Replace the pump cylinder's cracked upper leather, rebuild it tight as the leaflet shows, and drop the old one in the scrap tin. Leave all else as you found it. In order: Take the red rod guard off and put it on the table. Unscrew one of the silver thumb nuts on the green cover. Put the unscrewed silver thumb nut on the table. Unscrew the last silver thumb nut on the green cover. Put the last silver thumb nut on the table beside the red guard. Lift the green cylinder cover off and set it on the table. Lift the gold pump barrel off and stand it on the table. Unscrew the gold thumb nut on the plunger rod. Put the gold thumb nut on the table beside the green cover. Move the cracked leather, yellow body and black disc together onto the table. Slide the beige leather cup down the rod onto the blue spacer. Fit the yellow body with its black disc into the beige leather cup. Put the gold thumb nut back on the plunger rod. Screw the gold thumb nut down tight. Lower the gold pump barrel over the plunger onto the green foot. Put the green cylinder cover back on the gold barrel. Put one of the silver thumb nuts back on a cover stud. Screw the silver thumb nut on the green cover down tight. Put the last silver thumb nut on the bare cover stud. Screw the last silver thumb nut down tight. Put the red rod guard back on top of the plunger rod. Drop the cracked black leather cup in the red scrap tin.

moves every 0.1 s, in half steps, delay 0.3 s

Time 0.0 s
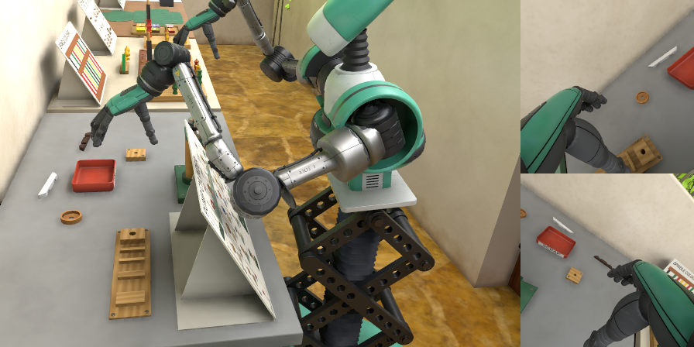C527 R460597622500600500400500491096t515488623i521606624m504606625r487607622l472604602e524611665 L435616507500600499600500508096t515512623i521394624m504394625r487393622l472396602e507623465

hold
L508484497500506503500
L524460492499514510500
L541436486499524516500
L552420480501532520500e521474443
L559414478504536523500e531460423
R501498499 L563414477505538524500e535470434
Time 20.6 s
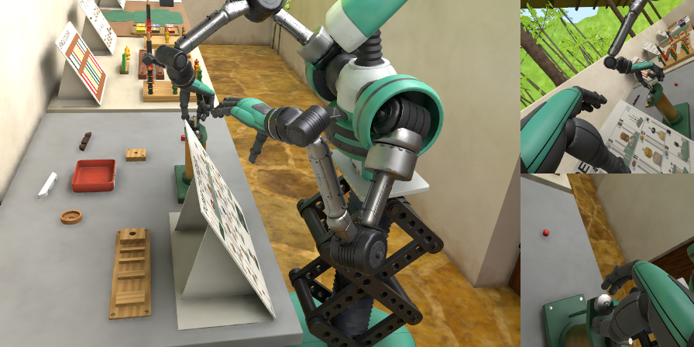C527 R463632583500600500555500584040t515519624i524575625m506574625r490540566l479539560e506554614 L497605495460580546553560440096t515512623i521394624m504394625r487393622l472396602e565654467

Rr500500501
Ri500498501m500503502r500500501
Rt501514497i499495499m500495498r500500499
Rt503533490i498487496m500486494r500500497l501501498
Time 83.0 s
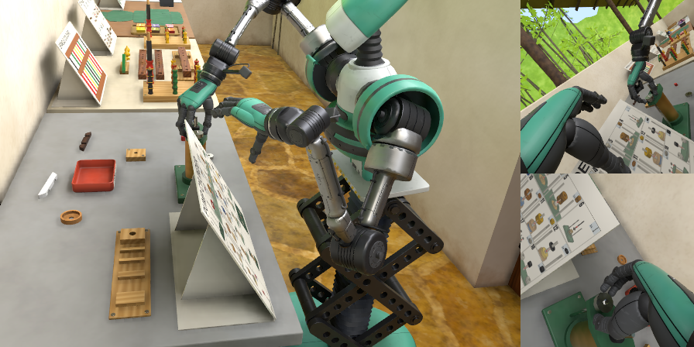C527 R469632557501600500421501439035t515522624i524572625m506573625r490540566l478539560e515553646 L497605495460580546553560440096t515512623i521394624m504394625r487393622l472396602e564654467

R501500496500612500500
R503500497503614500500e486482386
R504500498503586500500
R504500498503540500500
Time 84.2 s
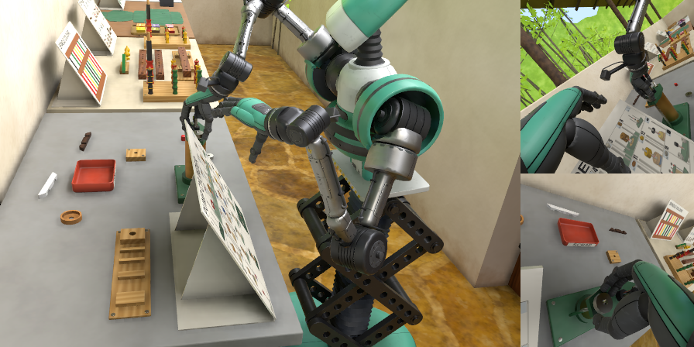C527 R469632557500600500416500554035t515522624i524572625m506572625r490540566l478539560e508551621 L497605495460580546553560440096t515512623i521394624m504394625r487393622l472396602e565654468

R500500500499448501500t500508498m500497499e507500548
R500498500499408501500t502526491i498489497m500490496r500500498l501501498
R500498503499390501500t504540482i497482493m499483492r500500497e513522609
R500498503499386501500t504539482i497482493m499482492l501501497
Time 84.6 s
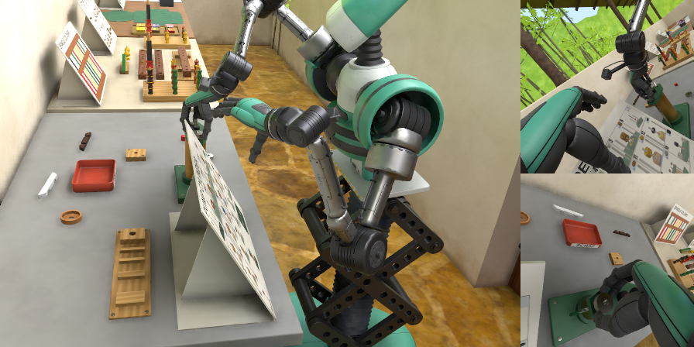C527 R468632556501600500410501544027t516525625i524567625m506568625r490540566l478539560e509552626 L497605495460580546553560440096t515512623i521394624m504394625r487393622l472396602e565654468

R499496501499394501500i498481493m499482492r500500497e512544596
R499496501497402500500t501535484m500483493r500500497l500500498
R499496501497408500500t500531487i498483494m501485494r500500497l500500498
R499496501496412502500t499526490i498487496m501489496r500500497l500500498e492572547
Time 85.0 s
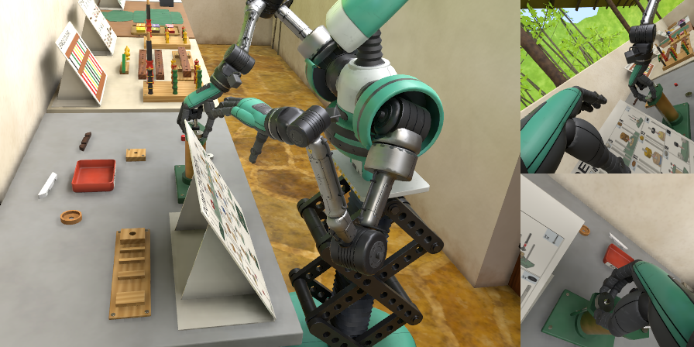C527 R469632556501600501406501467022t517529624i523567625m505566624r490540563l479540557e511559647 L497605495460580546553560440096t515512623i521394624m504394625r487393622l472396602e565654467

R499496501496414502500t499520493i498490497m501491497l500501498e480594536
R499496501499410501500t499517495i499491498m501492498r500501497l500501498e469608518
R497496503499406501500t499515496i499492498m501493498l500501498e466600493
R497498503499400499500t498513496l500501498
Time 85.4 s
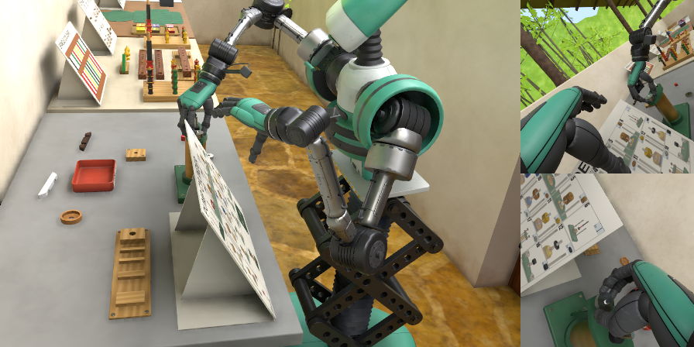C527 R469632557500600501447501415023t516529624i524566625m505567625r490540559l479540554e509574657 L497605495460580546553560440096t515512623i521394624m504394625r487393622l472396602e565654467

R500498503499392499500t498512497i498492498r500501499l500501498
R500498503499386499500
R500498503499384499500t500516495i498490497m500489496r500501499e459518409
R500498503499386499500t501517495r499501499
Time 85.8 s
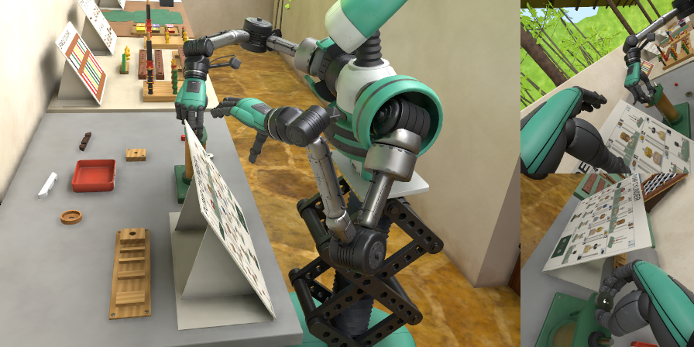C527 R469632557500600501516501401024t516529624i525567625m506568625r490541557l478542552e501590651 L497605495460580545553560440096t515512623i521394624m504394625r487393622l472396602e564654467

R501498501500386500500t502517495e472490392
R501498501500384500500t503518494i498490497m499488495
R501498501501384501500t503519494i498490497r500501500e492474397
R503498500500388500500t503520494m500488495e507438411
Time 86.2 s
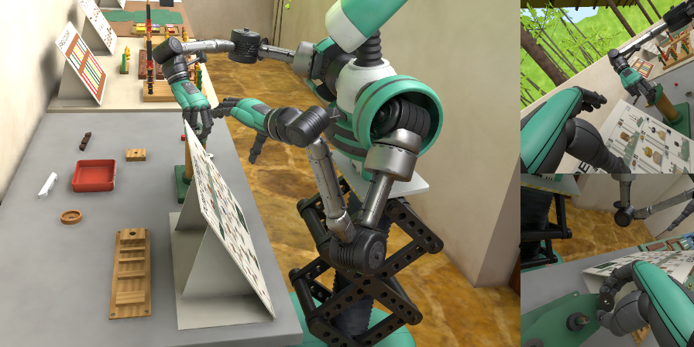C527 R469632557500600499585499448024t513529624i524566625m507568625r490542556l478542551e494592631 L497605495460580546553560440096t515512623i521394624m504394625r487393622l472396602e564654467

R503498500500394500500t503524492i499489497m500488496e520410420
R503498503501408501500t503526491i499488497m500488496e526416437 Le499500501
R503498503501446501500
Rt502525491
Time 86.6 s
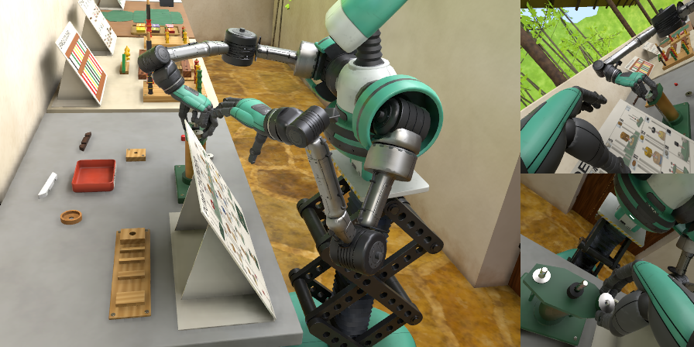C527 R468632556501600499596500529024t515528624i523566625m506567624r490543556l478542551e494580611 L497605495460580546553560440096t515512623i521394624m504394625r487393622l472396602e564654467

Rt501522493i498491497m500491496e501494496
Rt500519494i499493498m500493497
Rt500516495i499494498m500494497
Rt500511497i499496499m500496498
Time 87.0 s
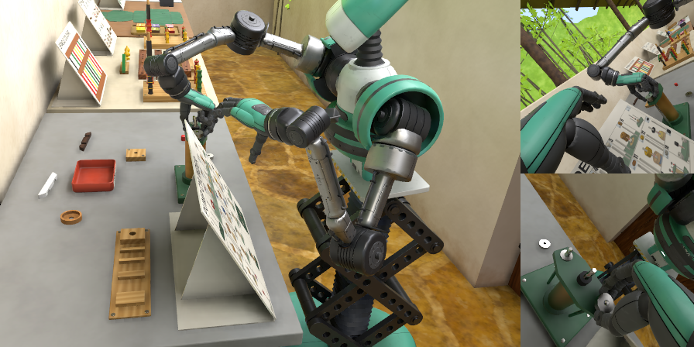C527 R468632556501600500580500559023t516527624i524565625m506566625r490543556l478542551e496575606 L497605495460580546553560440096t515512623i521394624m504394625r487393622l472396602e564655468

R502500504500502500500t500503500i500499500m500499500
R503500503500516500500t500499500i500501500m500501500
R503500503500558500500i500501500m500501500e497504527
R501500501500596500500t501499500i500502500m500502500
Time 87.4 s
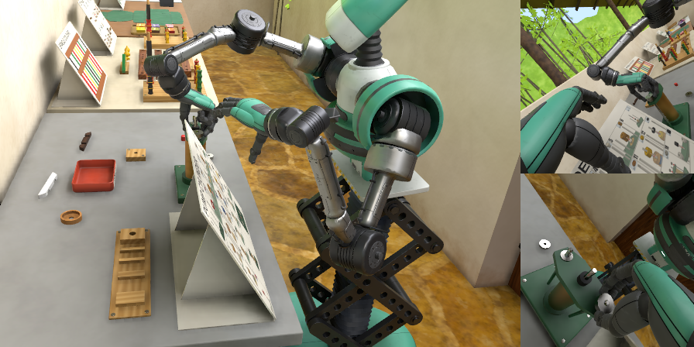C527 R468632557501600500581499559024t515526624i524565625m505566625r490543556l478542551e497574606 L497605495460580546553560440096t515512623i521394624m504394625r487393622l472396602e564655468

R500500503500612500500t501499500i500503500m500503500
R500500503500616500500t501496500i500505500m500505500r500499502l500499501e498520599
R500498503501618499500t500497500m500503500r500497503l500498504e502534617
R501498501499618499500m501502500r500497504l501497504e514534625
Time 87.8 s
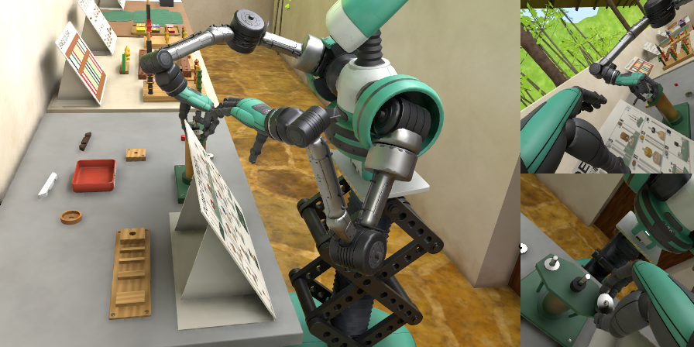C527 R469632557500600500599500514029t515524625i524567625m505568625r490543556l478542551e495576616 L497605495460580546553560440096t515512623i521394624m504394625r487393622l472396602e564655468

R501496501500618500500r500499506l501499505
R503498500500618500500r500500505
R501498499497618500500r500499503l500500503e548470589
R501498499497614500500r500500502
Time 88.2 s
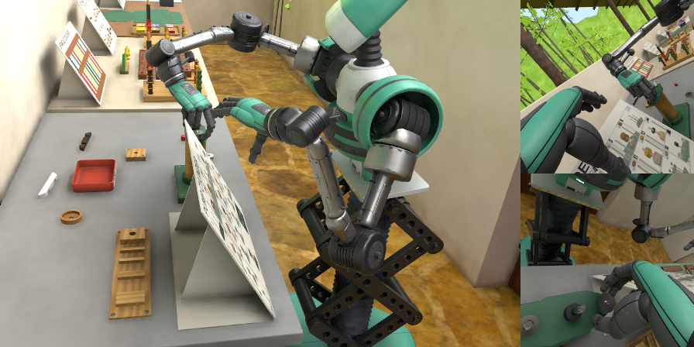C527 R468632557500600501575501434036t515521625i524572625m506572625r490540560l478539555e498580640 L497605495460580546553560440096t515512623i521394624m504394625r487393622l472396602e564655467

R504496498497604500500r500500502l500500502e548442542
R506500497497594500500
R501498496497586500500l501500501
R501498496499580501500e540410469
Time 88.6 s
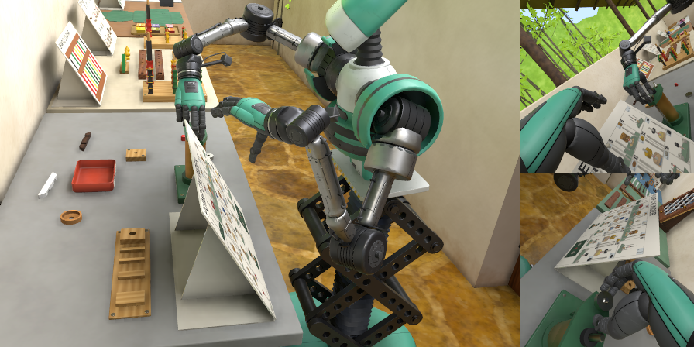C527 R468632557500600501500501400036t515521625i524572625m506572625r490540564l478539558e508571654 L497604495460580546553560440096t515512623i521394624m504394625r487393622l472396602e565654468

R503498497500576500500
R503500500500576500500e521442457
R503500500500580500500e496484472
R500500500501584501500e474512473
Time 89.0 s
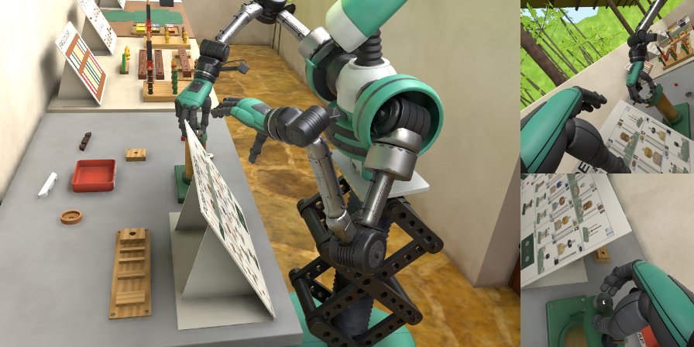C527 R468632557500600500441500419036t515521625i524572625m506572625r490540566l479539559e516554649 L497605495460580546553560440096t515512623i521394624m504394625r487393622l472396602e564655468

R500500500501594501500e465514453
R500500500500606500500
R503500497501612499500
R503500497504614498500e488482384
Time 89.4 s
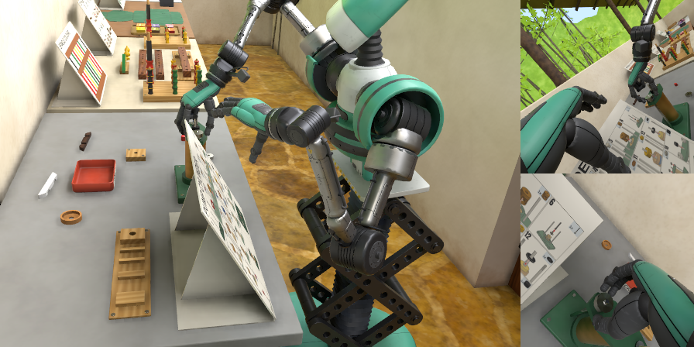C527 R468632557501600500405501468036t515521625i524572625m506572625r490540566l479539559e512553641 L497605495460580545553560440096t515512623i521394624m504394625r487393622l472396602e564655468

R504500498503586500500
R504500498503540500500
hold
hold
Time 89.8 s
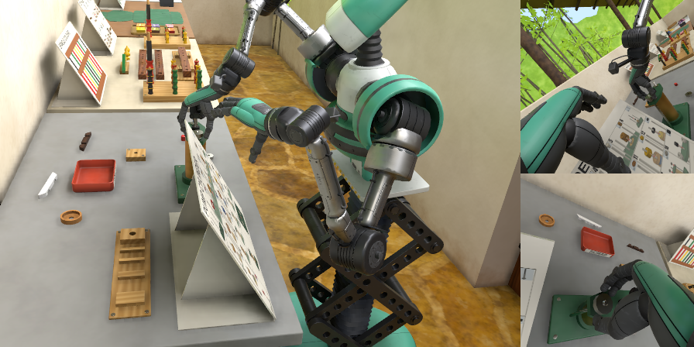C527 R468632557500600500412500547036t515521625i524572625m506572625r490540566l479539559e509550621 L497605495460580545553560440096t515512623i521394624m504394625r487393622l472396602e564655468

Rt500502499
R501500499500496500500t500506499i500495500m500496500
R500500500500494500500t500505500
R500498500500494500500m500496500
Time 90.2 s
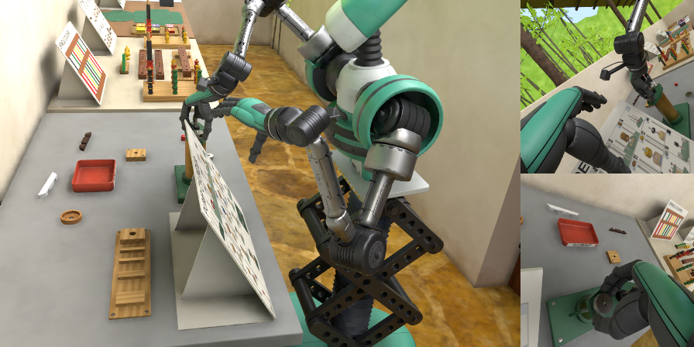C527 R468632557500600500416500555036t515521625i524572625m506572625r490540566l479539559e509551620 L497605495460580545553560440096t515512623i521394624m504394625r487393622l472396602e564655468

R500498500500486500500t500499500i499500500m500501500
R499500501497448500500t501516496i499492498m500494498r500500499l500500499
R499500501497408500500t503532488i498484495m499486494r500500497l500500497e510508592
R502498504499388501500t504539482i498481493m499482492
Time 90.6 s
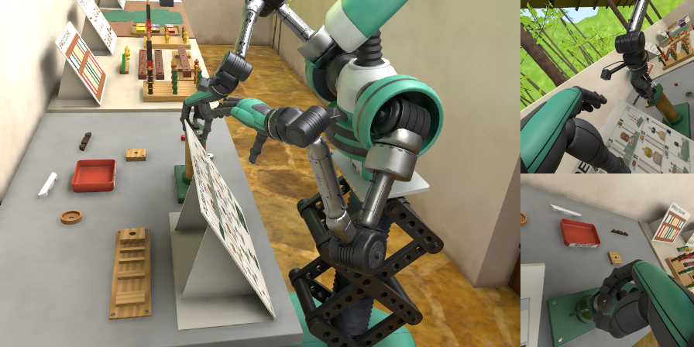C527 R469632556500600500414500551028t516525624i524568625m506568625r490540566l479539559e509551621 L497605495460580546553560440096t515512623i521394624m504394625r487393622l472396602e564655468

R500498503499386501500t504542480i498480493m499482492r500500497l501500497e512536610
R500498503499394501500t503540480i497480492r500500497l501501498
R499498501499402501500t502537482i497481493m500483493l501501498e508548576
R499498501497408500500t501531486i497484494m500486494r500500497l500500498
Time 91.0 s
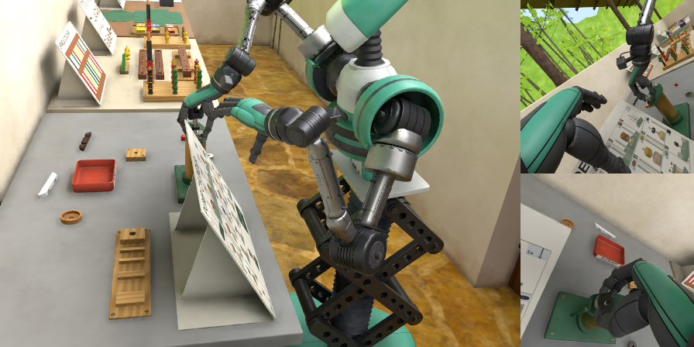C527 R469632556501600500401501486022t517528623i524565625m506566624r490540563l479539557e511555642 L497605495460580546553561440096t515512623i521394624m504394625r487393622l472396602e564655468

R499496501497412500500t500524491i498488496m500489496l500500498e489574550
R499496501497414500500t499518494i498491497m500492497r500501497l500500498e476598538
R497496503497410500500t499515496i498493498m500494498l500501498e468612522
R497498503497406500500t499513496r500501498e464604494
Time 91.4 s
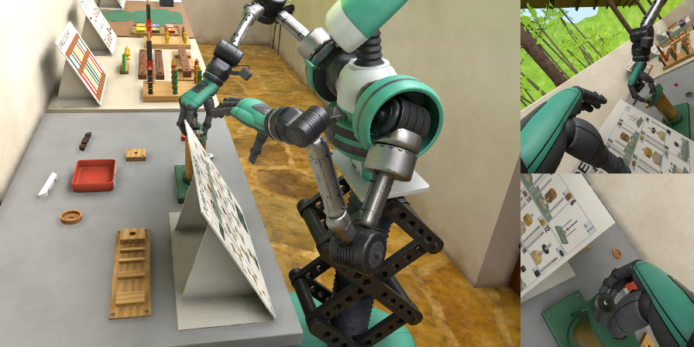C527 R469632557501600501435501424022t517529623i524566625m506567624r490540560l479540554e511568655 L497605495460580546553560440096t515512623i521394624m504394625r487393622l472396602e564655467

R499498504497400500500i499492498r500501499l500501499
R499498504497392500500t499519494i499489497m500491497l500501499
R499498501500386500500t501528489i498483494m500485494r499502499
R499498501500384500500t502535484i497479492m500481491e457514405
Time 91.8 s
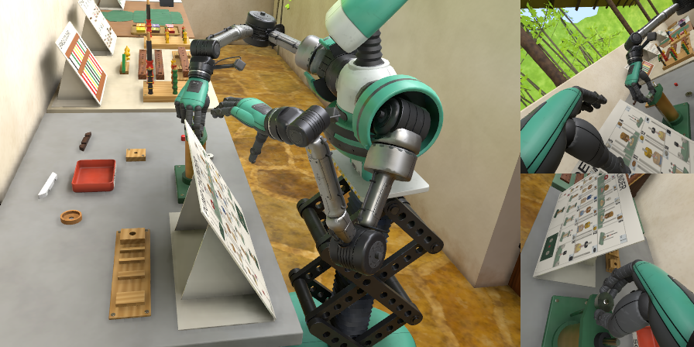C527 R469632557500600501497501400024t517528623i523567625m505567624r490541557l478541552e504587655 L497605495460580545553560440096t515512623i521394624m504394625r487393622l472396602e564655467

R500498503499384499500
R500496503499384499500t503535484i497478492m500479491e472492392
R501498501500386500500t504534485i497479493m500480492
R501498501501386501500t505530488i497482495m500483494e491474396
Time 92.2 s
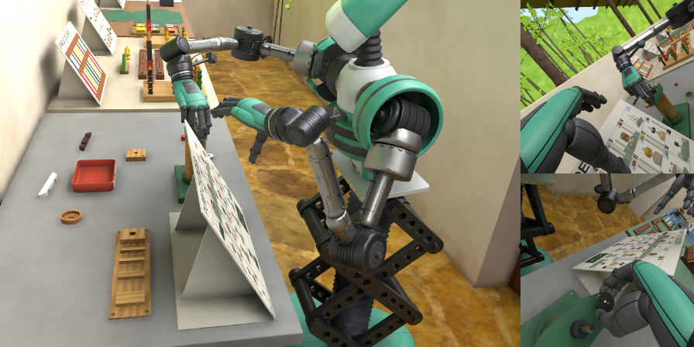C527 R469632557499600500572500431022t515530623i524566625m505568624r490543556l478542551e495592636 L497605495460580545553560440096t515512623i521394624m504394625r487393622l472396602e564654468

R503498500501388501500t504526491i498486496m500486495e505436406
R503498500501394501500t504522493i499489497m501488496e520408417
R503500500500408500500t502516495i499492497m501492497e526418434 Le500500500
R501500501500446500500t502512497i499495498m501495498
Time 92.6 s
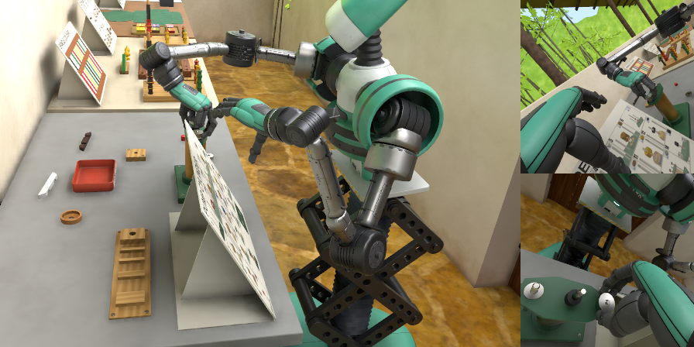C527 R468632557500600499600500510023t514528624i523565625m505567625r490543556l478542551e493585615 L497605495460580545553560440096t515512623i521394624m504394625r487393622l472396602e564654468

Rt501509498i499497499m500496499
Ri499496499
Rt501517496i498493499m500494498
Rt501514497i499494499m500494498
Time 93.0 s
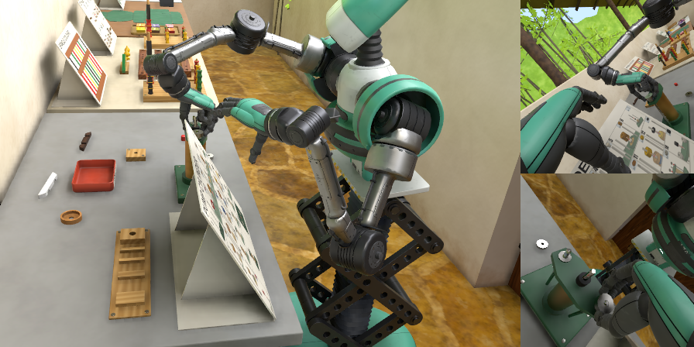C527 R469632557501600500581500559024t516526624i524565625m506566625r490543556l478542551e496575606 L497605495460580546553560440096t515512623i521394624m504394625r487393622l472396602e564655468

R501500501501502501500t500504499i500498499m500498499
R501500501500516500500t500499500i500501500m500501500
R501500501500556500500t500498500i500502500m500502500e498502523
R500500503500596500500t500498500i500503500m500502500
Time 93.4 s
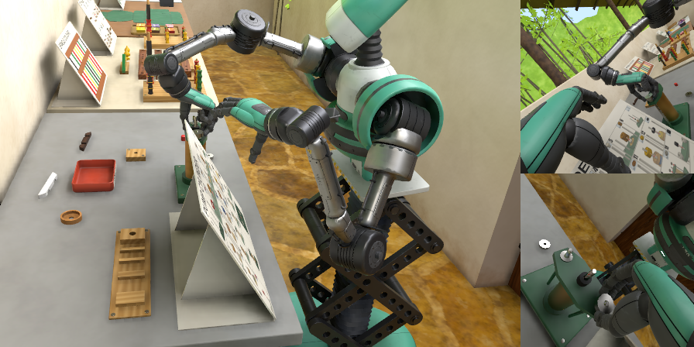C527 R469632557500600500581500559025t515526624i524565625m506566625r490543556l478542551e496574606 L497605495460580546553560440096t515512623i521394624m504394625r487393622l472396602e564654468

R500500503500614500500t501498500i500503500m500503500
R501500501500616497500t501497500i500503500m500503500e498518599
R501498501500616497500t500498500e502532615
R501498501500618500500i500502500m500502500r500499502l500498504e512532621
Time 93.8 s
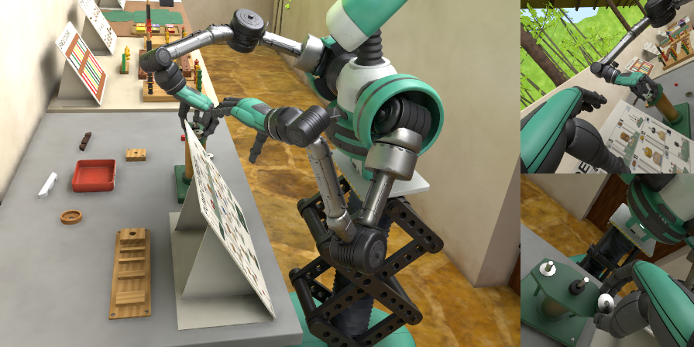C527 R469632557499600500600501503031t515523624i524568625m506569625r490543556l478542551e495575616 L497605495460580546553560440096t515512623i521394624m504394625r487393622l472396602e565654468

R500496500500618500500i500502500r500498506l500499503
R501494499497616500500i500502500r500499504l501498506
R501498499499616501500l501500503e548472589
R501498499500614500500r500500502l500500503e552452568
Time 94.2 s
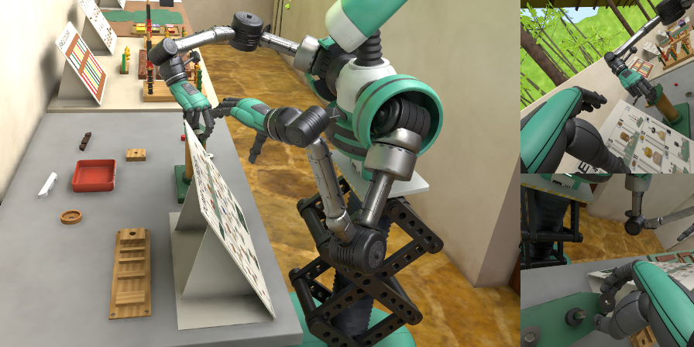C527 R468632557500600502567501426035t515521624i524571625m506572625r490541559l478540554e498580640 L497605495460580546553560440096t515512623i521394624m504394625r487393622l472396602e564654468

R503498497497604500500l500500502
R501496496497592500500r500500502e544432520
R503498497497584500500r500500502
R503498497499578501500r500500502l501500501e541408470
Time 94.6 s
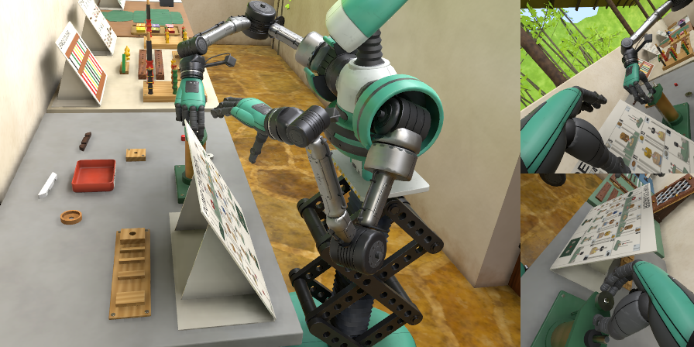C527 R468632557500600501491501400036t515521624i524572625m506572625r490541562l478540558e508572654 L497605495460580546553560440096t515512623i521394624m504394625r487393622l472396602e564654468

R503500497500574500500r500500502
R501500499501574501500e524438454
R500500500501578501500r500499501l500499501e500480467
R499498501501584501500e478508471
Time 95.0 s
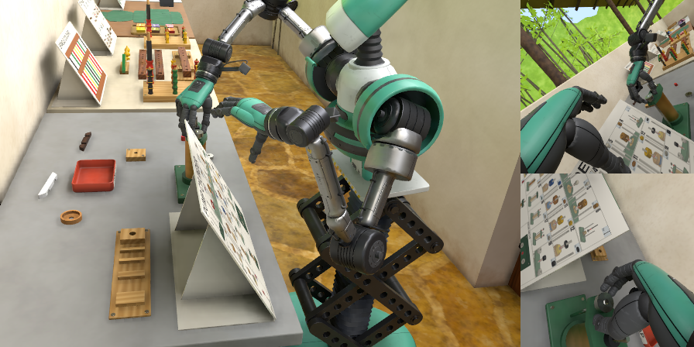C527 R469632557501600500436501423036t515521624i524572625m506572625r490541565l479540559e516553649 L497605495460580546553560440096t515512623i521394624m504394625r487393622l472396602e564654468

R497498500501592501500e466514457
R499498499503604500500
R501500499501612499500
R503500497503616500500e488482387
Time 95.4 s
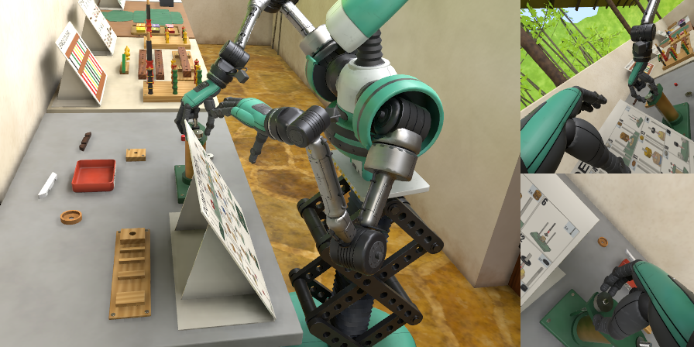C527 R468632557501600500403500475036t515521624i524572625m506572625r490540566l478539560e513552641 L497605495460580545553560440096t515512623i521394624m504394625r487393622l472396602e564655468

R503500497503590500500
R504500498503544500500
hold
hold
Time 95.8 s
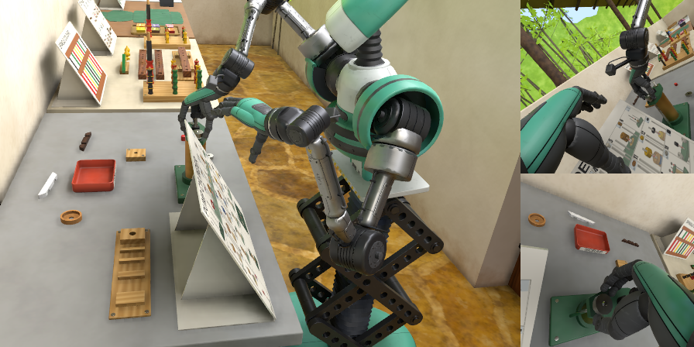C527 R468632557500600499414500550036t515521624i524572625m506572625r490540566l478539560e510549621 L497605495460580546553560440096t515512623i521394624m504394625r487393622l472396602e564654468

hold
R500498497500496500500t500505500i500495500m500495500
R500500497500494500500
R500500500500494500500t500505500i500495500
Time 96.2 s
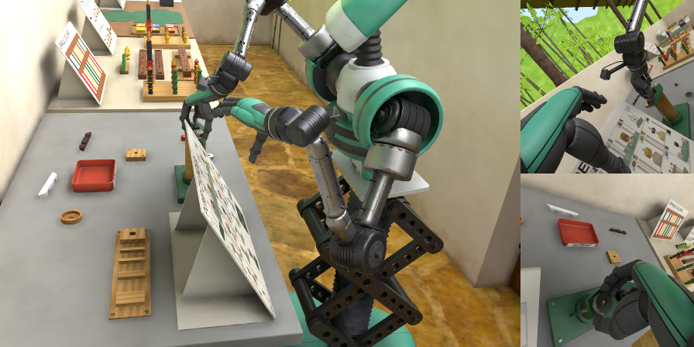C527 R468632557500600500416500555036t515521624i524572625m506572625r490540566l478539560e510549619 L497605495460580545553560440096t515512623i521394624m504394625r487393622l472396602e564655468

R500500503500486500500t500501500i499500500m500501500
R500498503500448500500t501517495i499493498m500493497r500500499l501501498e507498548
R500498500500408500500t503534487i498484495m499485494r500500497l501500497
R500498503497388500500t505543479i498479492m499480491l501500497e509524610
